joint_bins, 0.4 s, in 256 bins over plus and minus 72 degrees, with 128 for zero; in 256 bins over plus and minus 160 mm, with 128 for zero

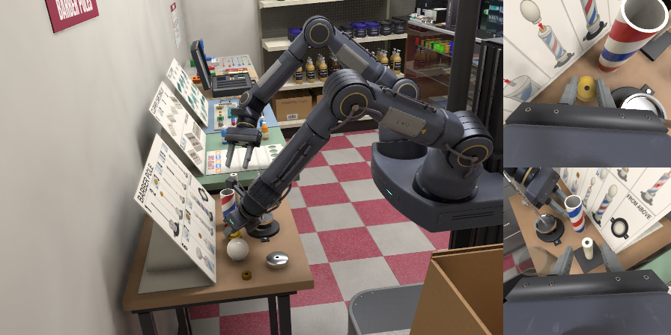R joints -8 49 -24 85 63 49 64, 613 -124 937, 33 65 -68, 89 -45 0, 50. L joints -3 62 -9 80 59 22 75, 648 81 824, 42 -49 -77, -76 -65 0, 31. Torso joints 532. Base. Camera 628 1132 1504, -4 -91 -42, -99 9 -8

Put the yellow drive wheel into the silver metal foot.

128 128 128 128 128 128 128 115 121 121 121 130 124 134 137 56 128 128 128 128
